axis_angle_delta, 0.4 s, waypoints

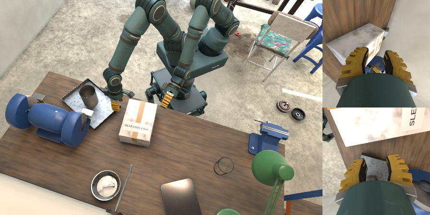R 209 -589 135, 17 -2 -98, 77 -61 15, 45. L 332 -385 158, 46 -75 -47, 39 -31 87, 36. Camera 749 -719 1124, -38 29 -88, 47 88 9

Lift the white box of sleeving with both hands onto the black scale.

right position: 0.1 0.1 -0.4; rotation: -0.03 -0.03 1.00 0.1; gripper: 4.4
left position: 0.0 -0.2 -0.3; rotation: -0.40 -0.64 -0.66 0.2; gripper: 3.5
